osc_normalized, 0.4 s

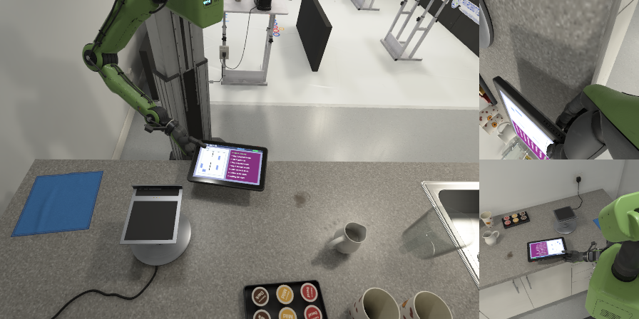R 390 -294 987, 89 31 32, 35 -6 -93, 12, tips 18 36 123, 21 64 126, 4 61 126, -13 54 120. Camera 849 -652 1674, -39 47 -79, 73 68 5

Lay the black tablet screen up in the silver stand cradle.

[0.060, -0.085, 0.098, -0.168, -0.107, 0.145, 1.00, -0.007, -0.001, 0.000, 0.000, 0.000, 0.000, 0.000, 0.000, 0.000, 0.000, 0.000, 0.000]
